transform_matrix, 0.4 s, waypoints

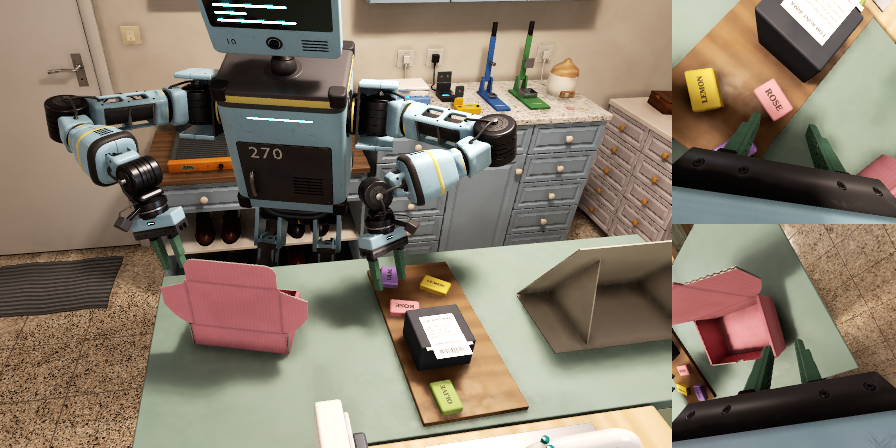R 496 -173 150, 22 29 -93, -5 -95 -30, 30. L 424 312 96, 32 24 -92, 71 -70 6, 63. Base. Camera 1316 277 870, -81 -9 -57, -12 99 2
right matrix: 0.975 -0.047 0.217 0.496 -0.109 -0.952 0.287 -0.173 0.193 -0.304 -0.933 0.150; gripper: 0.030
left matrix: 0.631 0.707 0.319 0.424 0.669 -0.704 0.239 0.312 0.394 0.063 -0.917 0.096; gripper: 0.063
base: 0.000 0.000 0.000

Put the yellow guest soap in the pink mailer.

right matrix: 0.976 -0.048 0.214 0.496 -0.110 -0.952 0.286 -0.174 0.190 -0.302 -0.934 0.147
left matrix: 0.316 0.943 0.101 0.355 0.903 -0.332 0.272 0.425 0.290 0.005 -0.957 0.083; gripper: 0.076
